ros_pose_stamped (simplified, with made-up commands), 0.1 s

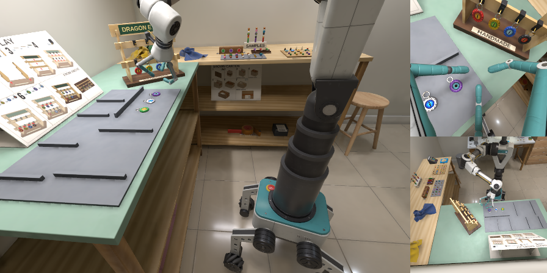R 649 -106 877, 49 -38 -78, -70 -70 -10, 46, tips 0 -29 167, 25 14 168, -25 15 168. Base. Camera 145 608 1143, 31 -75 -58, -93 -35 -5
pose: {position: {x: 0.6493, y: -0.1065, z: 0.8768}, orientation: {x: 0.865, y: -0.377, z: 0.320, w: 0.080}}
gripper: {position: 0.0458}
thumb: {thumb_x: 0.0000, thumb_y: -0.0295, thumb_z: 0.1673}
index: {index_x: 0.0253, index_y: 0.0144, index_z: 0.1677}
middle: {middle_x: -0.0253, middle_y: 0.0148, middle_z: 0.1677}
base: {forward: 0.0000, left: 0.0000, turn_left: 0.000}

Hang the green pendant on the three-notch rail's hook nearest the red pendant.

pose: {position: {x: 0.6270, y: -0.0117, z: 0.8665}, orientation: {x: 0.939, y: -0.287, z: 0.177, w: 0.062}}
gripper: {position: 0.0456}
thumb: {thumb_x: 0.0000, thumb_y: -0.0289, thumb_z: 0.1672}
index: {index_x: 0.0260, index_y: 0.0149, index_z: 0.1678}
middle: {middle_x: -0.0245, middle_y: 0.0143, middle_z: 0.1676}
base: {forward: 0.0000, left: -0.0001, turn_left: 0.000}
